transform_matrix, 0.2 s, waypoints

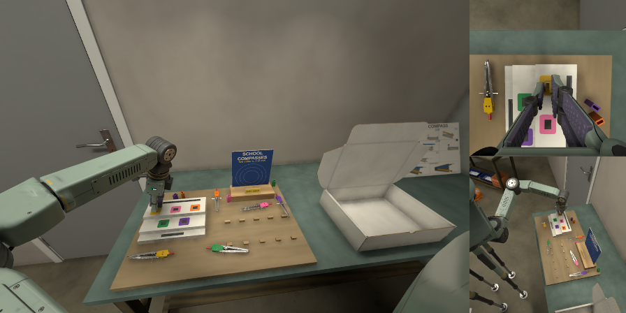R 746 -8 101, 12 28 -95, 91 -42 -1, 12. Base. Camera 233 -47 563, 74 -45 -51, -52 -85 0
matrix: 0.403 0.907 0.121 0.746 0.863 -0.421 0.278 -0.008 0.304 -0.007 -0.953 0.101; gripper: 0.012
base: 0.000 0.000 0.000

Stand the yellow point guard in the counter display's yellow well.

matrix: 0.403 0.907 0.121 0.746 0.863 -0.420 0.279 -0.008 0.304 -0.008 -0.953 0.095; gripper: 0.008
